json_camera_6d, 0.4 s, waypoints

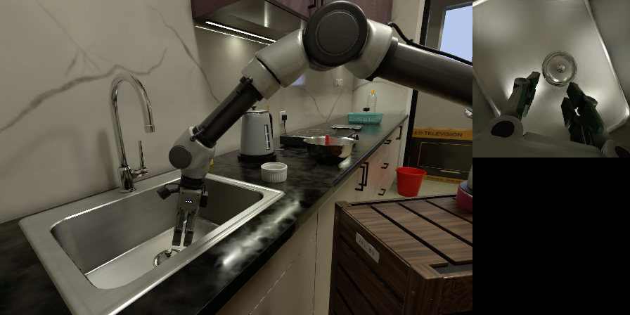R -150 216 661, -20 96 21, -15 -24 96, 50. Camera 452, -5 -97 -25
{"arm": {"position": [-0.150, 0.216, 0.661], "rotation": [-0.968, -0.159, -0.193, -0.152, -0.243, 0.958], "gripper": 0.050}}

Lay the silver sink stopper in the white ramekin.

{"arm": {"position": [-0.194, 0.262, 0.680], "rotation": [-0.965, -0.160, -0.206, -0.164, -0.242, 0.956], "gripper": 0.050}}
